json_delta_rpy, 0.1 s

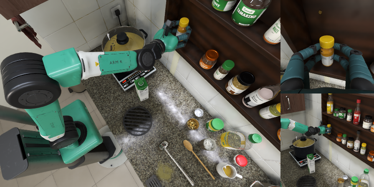R 726 31 451, 94 25 -22, 25 -97 0, 28, tips 19 -22 146, 18 22 146, -18 23 146, -18 -23 146. Camera 361 -277 897, 15 34 -93, 84 -54 -7

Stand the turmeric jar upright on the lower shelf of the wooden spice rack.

{"arm": {"position": {"x": 0.2, "y": 0.7, "z": -2.6}, "grip": 0.10}}
